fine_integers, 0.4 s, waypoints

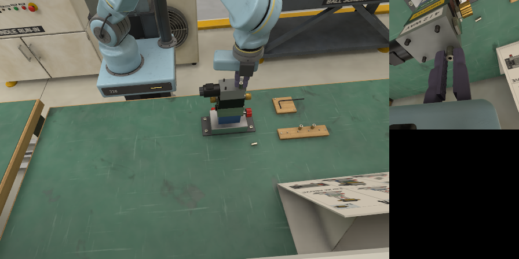R 441 420 218, 0 1 -100, 19 98 1, 9. Base. Camera 873 287 654, -56 -1 -83, 6 100 -5
44132,41957,21833,3050,31237,130,908,0,0,0

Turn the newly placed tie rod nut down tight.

44327,41737,21627,17122,26436,149,47,-1,-19,1
